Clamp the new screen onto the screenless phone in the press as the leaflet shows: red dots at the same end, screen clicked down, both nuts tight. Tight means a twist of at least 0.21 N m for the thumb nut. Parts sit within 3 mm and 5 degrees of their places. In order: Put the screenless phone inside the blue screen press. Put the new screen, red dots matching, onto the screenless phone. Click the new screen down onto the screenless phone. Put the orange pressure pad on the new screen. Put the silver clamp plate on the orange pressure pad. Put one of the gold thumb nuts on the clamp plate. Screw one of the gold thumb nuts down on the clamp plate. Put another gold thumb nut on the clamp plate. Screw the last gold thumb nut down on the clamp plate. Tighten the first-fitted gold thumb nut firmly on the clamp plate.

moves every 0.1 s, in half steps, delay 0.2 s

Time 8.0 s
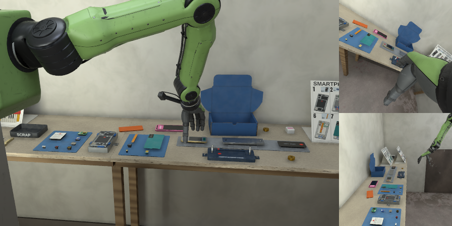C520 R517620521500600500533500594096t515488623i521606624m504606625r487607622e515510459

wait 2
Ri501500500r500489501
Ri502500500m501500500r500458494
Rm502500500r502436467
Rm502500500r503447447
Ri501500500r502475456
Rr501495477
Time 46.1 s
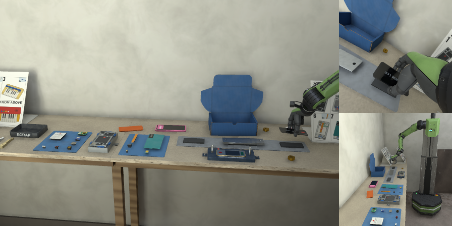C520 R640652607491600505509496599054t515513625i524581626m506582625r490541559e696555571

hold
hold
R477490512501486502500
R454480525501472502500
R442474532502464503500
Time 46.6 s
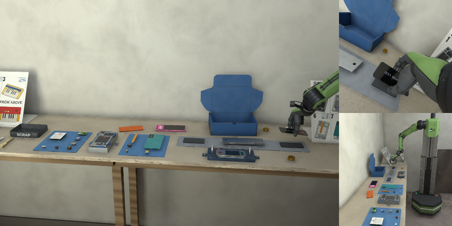C520 R640652607491600505509496599054t515513625i524581626m506582625r490541559e696555571

R438472530501462504500
R437468528501462504500
R437466525502462503500
R436466521504460502500
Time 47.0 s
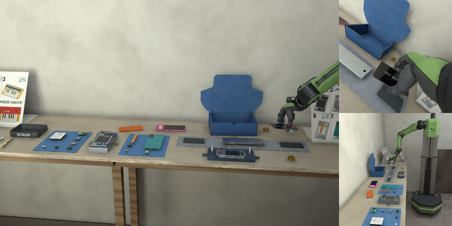C520 R628647613488599503483495598054t515513625i524581626m506582625r490541559e690548578

R435464519504460502500
R437464515502462503500
R439464511502462503500
R443462509504460502500
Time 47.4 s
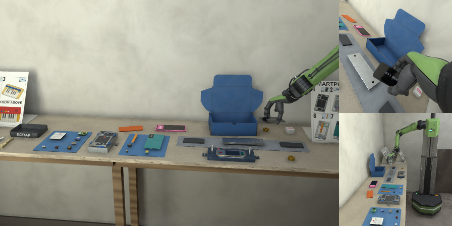C520 R615639617485599501456492590054t515513625i524581626m506582625r490541559e684541584

R443460506506460501500
R445460502506462501500
R448460500504462502500
R449460497503462500500
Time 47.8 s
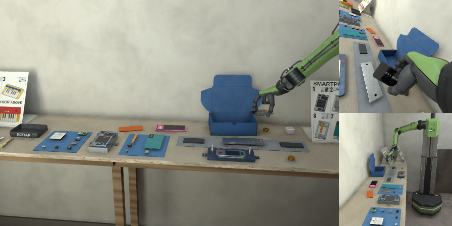C520 R604633619484599500435490576054t515513625i524581626m506582625r490541559e679536587

R452460495506460501500t501506500r500501499
R453458492506460501500
R454456491506462501500
R457458489504462499500
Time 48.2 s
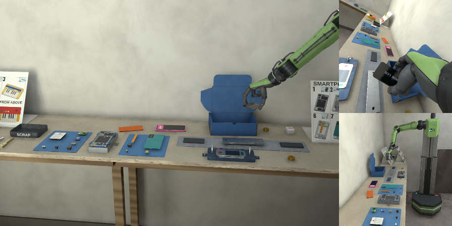C520 R594624619484599499417488554054t515513625i524581626m506582625r490541559e672529591

R461458486504462499500
R461458484504460499500
R463456482506462501500
R464456481507462500500
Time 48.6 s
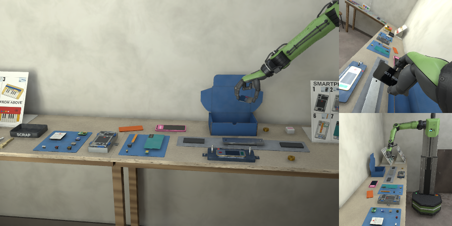C520 R584614616485599498404486525054t515513625i524581626m506582625r490542558e663519593

R468456479506462498500
R469456478504460499500
R471456477504460499500
R474454477504462499500
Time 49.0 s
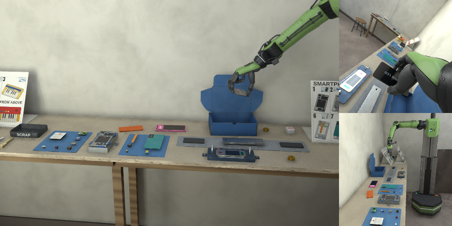C520 R577606613486599498401486501054t515513625i524581626m506582625r490542558e657514594

R477454475503462498500
R479452474503462498500
R479452471506462498500
R482454471506460498500
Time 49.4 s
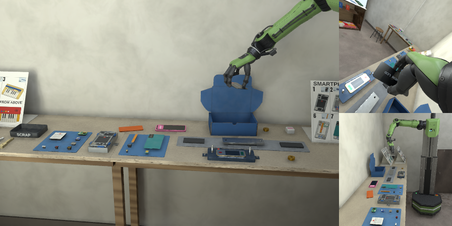C520 R571596607488599498406488469054t515513625i524581626m506582625r490542558e648505593

R483454470503460498500
R486454470502462496500
R486452470502462496500
R490450468503460498500
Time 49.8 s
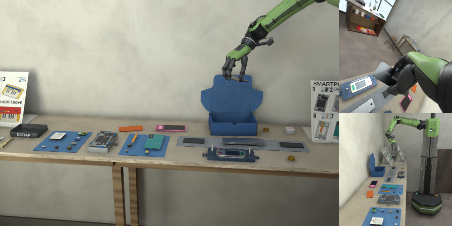C520 R568588602490599498416491446054t515513625i524581626m506582625r490542558e642499591

R491452467500460497500
R494450467502462496500
R495450469502462496500
R497450468501462494500
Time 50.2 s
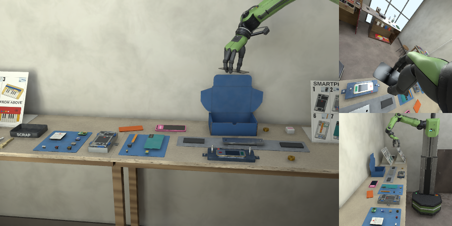C520 R565578596493600498435494425054t515513625i524581626m506582625r490542558e635492588

R498452467501460494500
R498448467499460496500
R500446466498462494500
R503446466499462491500
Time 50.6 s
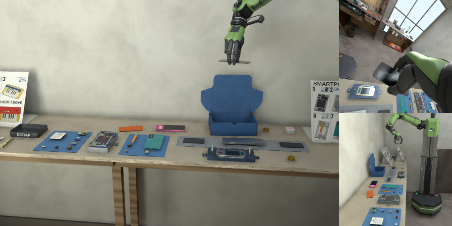C520 R565567589497600498458497409054t515513625i524581626m506582625r490542558e627484584

R504450468499464491500
R502468479499478496500
R501488492499492498500
hold
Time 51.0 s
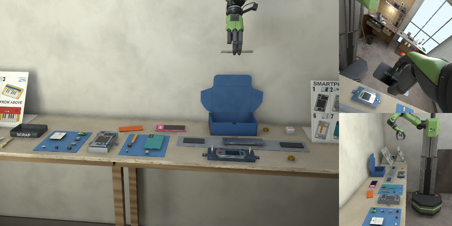C520 R565556582503600497484498401054t515513625i524581626m506582625r490542558e620478578

hold
hold
hold
hold
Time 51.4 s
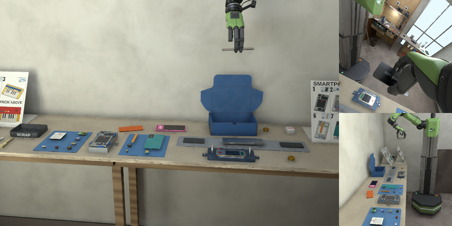C520 R565555582503600497488497401054t515513625i524581626m506582625r490542558e619477577

R500500497
hold
R500500500
hold
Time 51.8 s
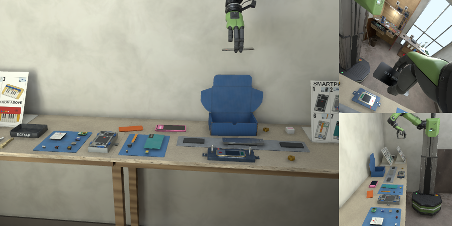C520 R565555581503600497488497401054t515513625i524581626m506582625r490542558e619477577

hold
R499500498e502506499
R499506498e502510499
R500512500e500514500
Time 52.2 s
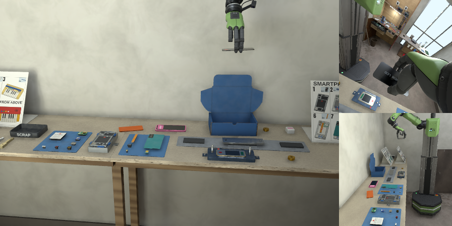C520 R565555581503600497487497401054t515513625i524581626m506582625r490542558e619477577

R500518500e500518500
R500526500e500526500
R499534498e500534500
R500540500e500540500
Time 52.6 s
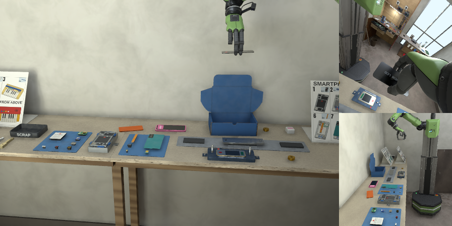C520 R565558581503600497487497401054t515513625i524581626m506582625r490542558e619480577

R500544500e500544500
R500550500e498546501
R499554498e498548501
R499550498e498546501
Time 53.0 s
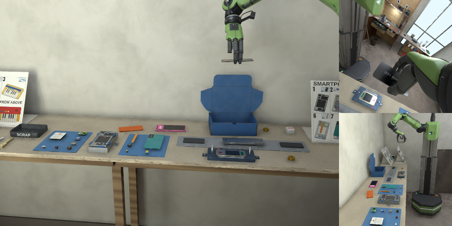C520 R565568581503600497487497401054t515513625i524581626m506582625r490542558e619490577

R500546500e500546500
R500546500e500546500
R500544500e500546500
R499544498e500544500
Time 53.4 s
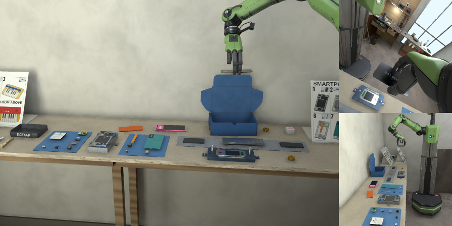C520 R565579581503600497487498401054t515513625i524581626m506582625r490542558e619500577

R499544498e500544500
R499544498e500544500
R500546500e500546500
R500546500e500546500
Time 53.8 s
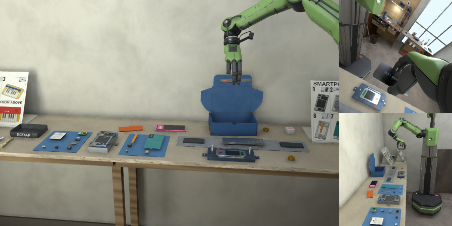C520 R565588581503600497487498401054t515513625i524581626m506582625r490542558e619510577

R500548500e500546500
R500544500e500544500
R500542500e500542500
R499540498e500542500
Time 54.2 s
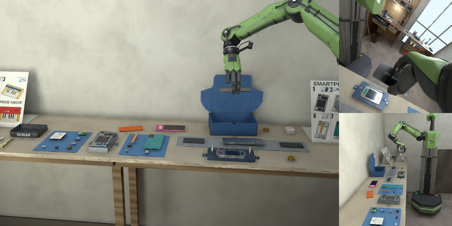C520 R565598581503600497487497401054t515513625i524581626m506582625r490542558e619520577

R499544498e500544500
R499546498e500546500
R500548500e500548500
R500548500e500548500
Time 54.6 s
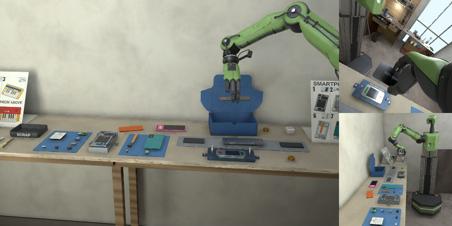C520 R565607581503600497487498401054t515513625i524581626m506582625r490542558e619529577

R500544500e500546500
R500544500t499506499e500546500
R500546500e500546500
R499546498e500546500
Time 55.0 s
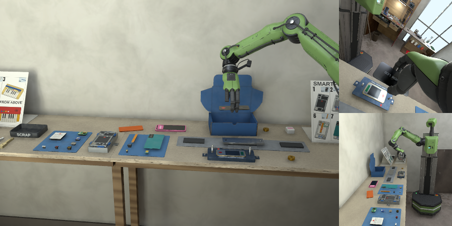C520 R565617581503600497487497401054t515513625i524581626m506582625r490542558e619539577

R499548498e500546500
R500546500e500546500
R500544500e500544500
R500544500e500544500
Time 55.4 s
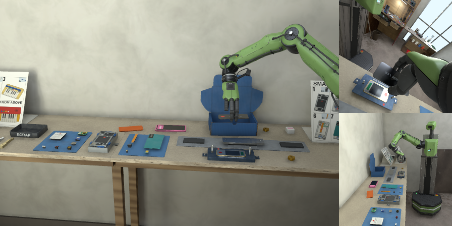C520 R565627581503600497487497401054t514513624i524581626m506582625r490542558e619549577

R499546498t501506500e500544500
R499546498e500546500
R500544500e500546500
R500544500e500546500
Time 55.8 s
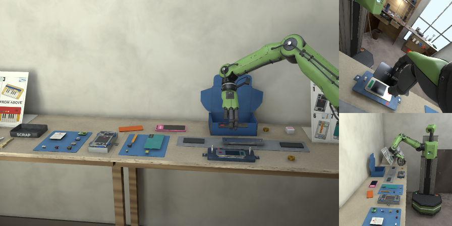C520 R565637581503600497487498401054t515513624i524581626m506582625r490542558e619558577

R500546500e500546500
R500546500e500546500
R500542500e500544500
R500534500e502540499
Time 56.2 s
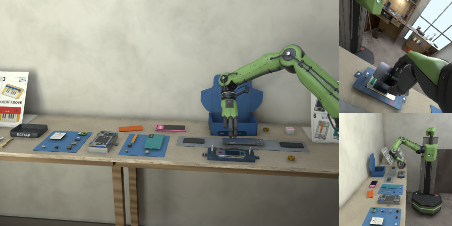C520 R565645581503600497487497401054t515513625i524581626m506582625r490542558e619565577

R499526498e502532499
R499518498e499522498
R500512500e500514500
R500506500
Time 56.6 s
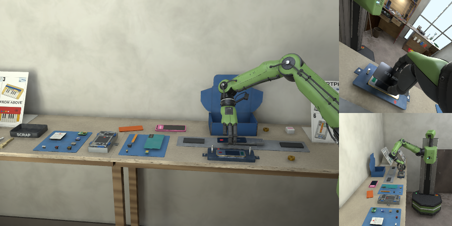C520 R565652581503600497487497401054t515513625i524581626m506582625r490542558e619575577

Rt502506499m500497499
hold
hold
hold
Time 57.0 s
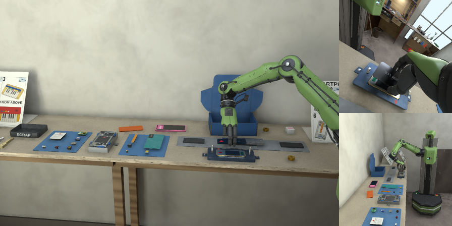C520 R565653581503600497487497401053t515513624i524581626m506582625r490542558e619575577

hold
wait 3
R500524500501498502500
R500546500504496502500t499506500
R499548498504496502500
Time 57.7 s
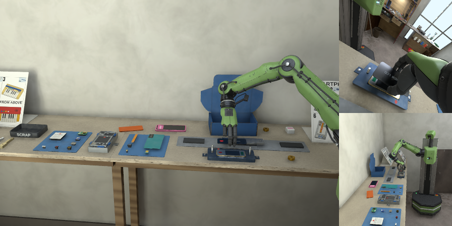C520 R565653581503600497487497401053t516513624i524581626m506581625r490542558e619575577

R499536498502496503500
R500524497502498503500
R502516499
R500512500501500502500
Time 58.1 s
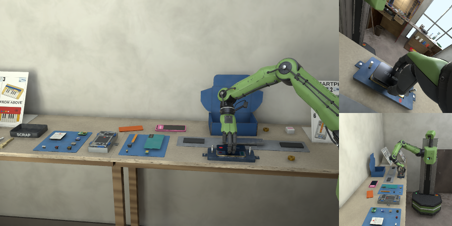C520 R565661581502600499490499400054t515513624i524581626m506581625r490542558e617578577

R500510500
hold
hold
R500500500
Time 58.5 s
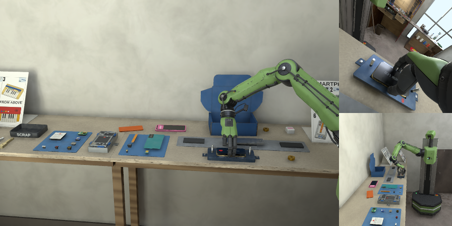C520 R565664581501600500491500400054t515513624i524581626m506581625r490542558e617579578

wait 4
R500498500501500502500
hold
R500500500
R500500500500500500500
hold
hold
hold
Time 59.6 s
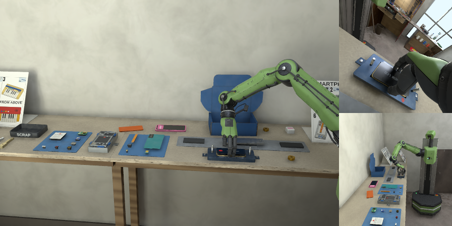C520 R565664581500600500490500400054t515513624i524581626m506581625r490542558e617579578

Rt501505500i499498500m500498500
Rt500502500i500499500m500499500
Rt500499500i500501500m500501500
Rt500498500i500502500m500502500
Rt500497500i500504500m500504500
Rt500496500i500505500m500505500
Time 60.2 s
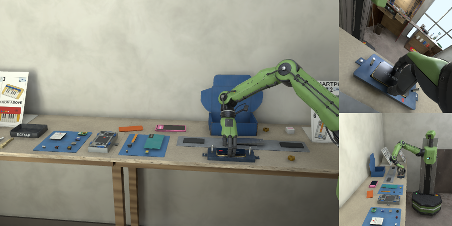C520 R565664581500600500490500400055t515512624i524582626m506582625r490542558e617579578

Rt500496500m500503500r500499503
Rt500497500r500499505
Rr500499505
Rr500499505
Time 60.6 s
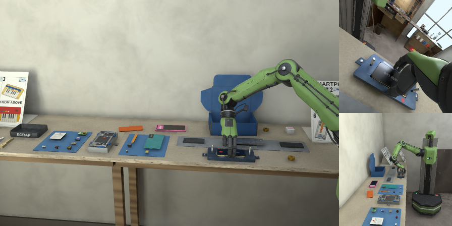C520 R565664581500600500490500400064t515508624i524587626m506587625r490542560e617579578

hold
R499492498
R499484498499500498500
R500476500498500497500
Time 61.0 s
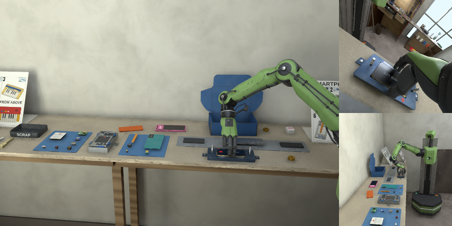C520 R565664581500600500490500400065t515507624i524587626m506587625r490540566e617579578

R500474500499500496500
hold
R500494500
hold
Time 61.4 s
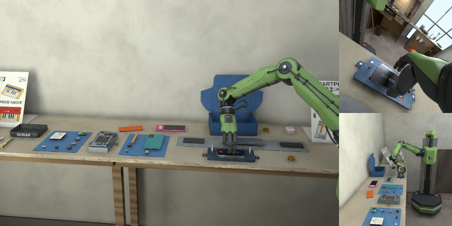C520 R565660581502600499490499400065t515507624i524587626m506587625r490540566e617578577

R502500499500500500500
hold
hold
R500498500
hold
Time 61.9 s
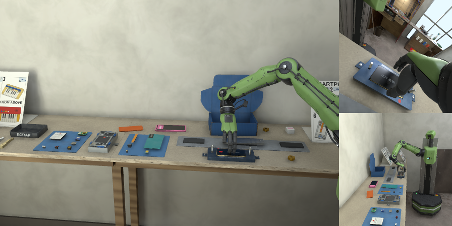C520 R565660581502600499490499400065t515507624i524587626m506587625r490540566e617578577

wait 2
R502502499500500500500t500508500i500493500m500492500
R504506499498500501500t500512500i500489500m500488500
Ri500489500m500488500
R503506500t500510500i500488500m500489500
R500506500t500508500i500494500m500495500
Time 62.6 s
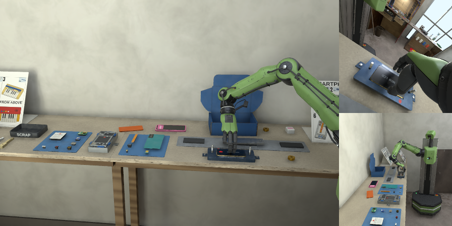C520 R566660581502600498490498400049t515515625i524579626m506578625r490540566e618578577

R500506500t500503500i500494500m500495500
R500506500t500503500m500498500
Rt500503499i499496499m500498499
R499504498t501512497i499493498m500494498r500500498
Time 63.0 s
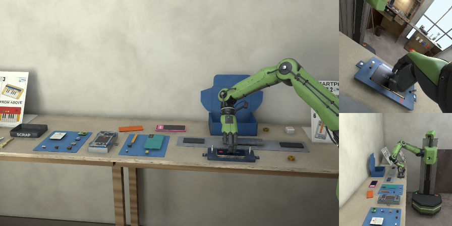C520 R566661581502600498490498400032t515523625i524570626m506569625r490540566e618579578

R499504498t500501500i500500499m500500501r500500501
R500504500500500500500i500502501m500501501r500500501
R500504500r500500501
R500506500501500502500
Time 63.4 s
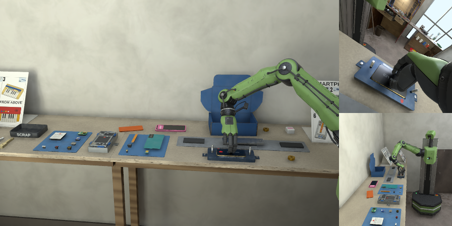C520 R566662581502600498490499400026t515527624i524568625m506568625r490540566e617579578

R499510498
R499508498501500502500
R499506498501500502500
R498510501
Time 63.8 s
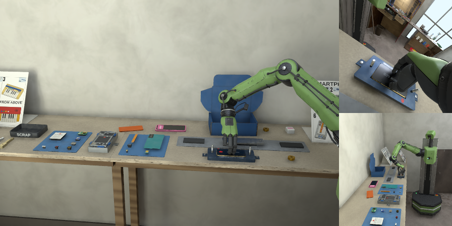C520 R565663581501600499490499400029t516525624i523569626m506569625r490540566e617579578

R498516501501500502500
R500520500t499501500i500500499
R501524502t498501500
hold
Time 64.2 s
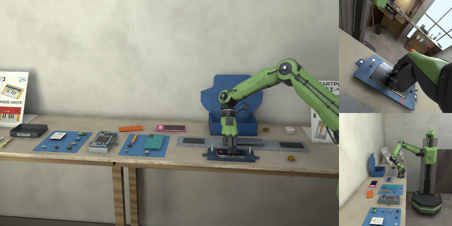C520 R565663581500600500491500400030t516524624i524568625m506569625r490540566e617579578

hold
Rt498504499m500499500
Rt499510498i500497500m500496499r500500498
Rt499515496i499495499m500494498r500500497
R504524502t500519496i499493499m499493498
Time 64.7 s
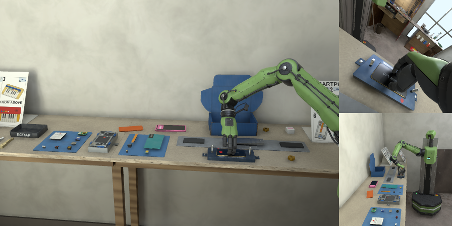C520 R565664581500600501491501400030t517524624i524569625m507568625r490540566e617579577

R502524503t500513497r500500497
Rt499488503i501502502m500506502r500500503
R500522507501500502500i501504503
Ri501505503
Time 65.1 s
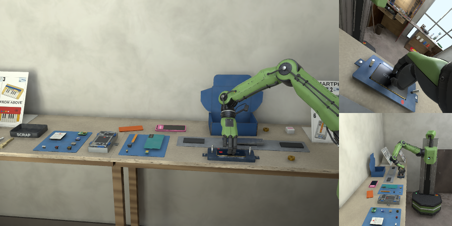C520 R565664580500600500491500400008t516540621i523566623m506562623r490540563e617579578

Rt499489502i502505502m500504501r500500501
Rt499491502m500502501
R498504504500500500500t499491502i502506502m500502501
Rt499490502i502506502
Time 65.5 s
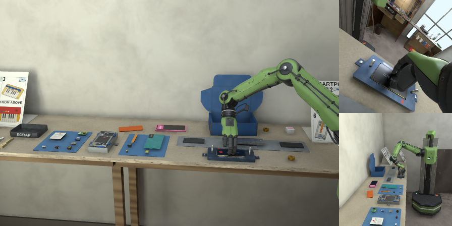C520 R565664581499600500491500400023t515529623i523566625m506568625r490540566e618579578

Ri501505501
Rt500493501m500499500
hold
Rt500496500i500502500
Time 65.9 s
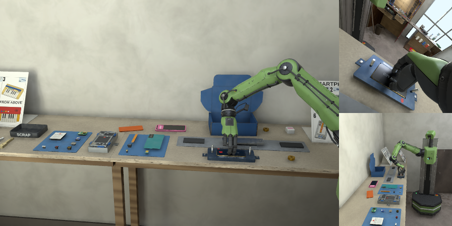C520 R565663581499600499490499400032t515523625i524570626m506570626r490540566e618579578

R501504502i500501500
R500502503500500497500t500497500
R500488503499500496500t499500500i499499500
R498468501498500494500t500504500
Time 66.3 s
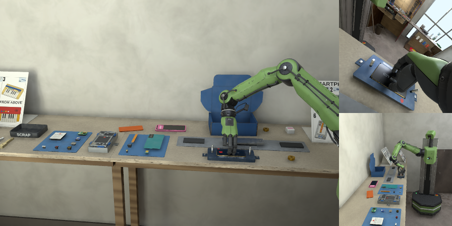C520 R565663581499600500491500400034t515521625i525571626m506569626r490540566e618579578

R500452500497500495500i499498500
R500446500t500504500i500498500
R500460500t500502500
R500482500
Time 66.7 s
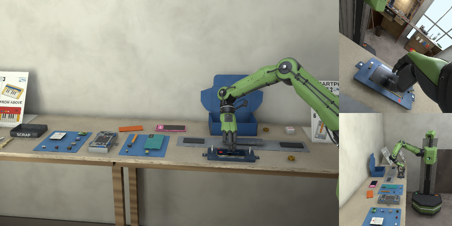C520 R565658581503600498491499400032t515523625i524570626m506569626r490540566e618577577

hold
hold
hold
hold
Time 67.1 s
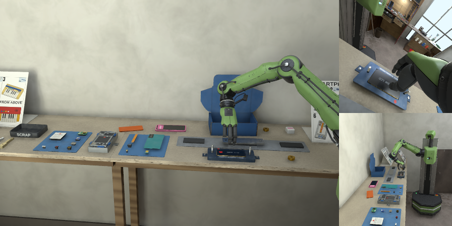C520 R565653581503600498491498400029t515525625i524569626m506569626r490540566e618575576

Ri500500499
Rt500499500i499502500m500499499
Rt500490502i498512502m499489492
Rt500477501i496525501m499480476
Rt500468499i495531498m500476459
Rt500472497i494525496m500486460
Ri497514497
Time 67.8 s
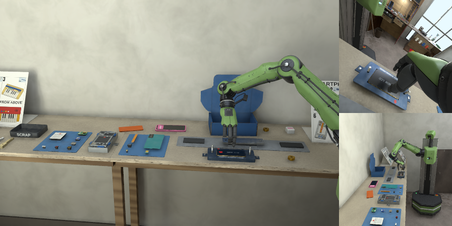C520 R565653581503600498491498400044t515510626i521586628m506553610r490540566e618575576

Ri497505498m501500489
Rm500500496
Rm500500498
B502500506
